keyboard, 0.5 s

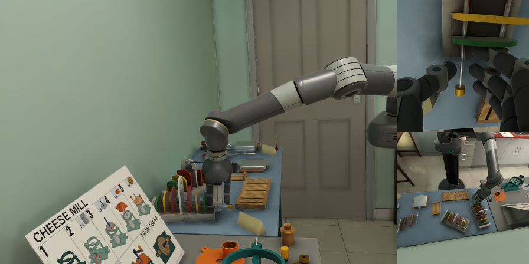R 26 502 1215, -4 98 20, 8 -19 98, 17, tips 0 -21 176, 30 21 179, 0 19 178, -30 28 178. Base. Camera 1395, -2 20 98, 100 8 0

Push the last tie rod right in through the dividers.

> d22 r28 s4 k10 x1
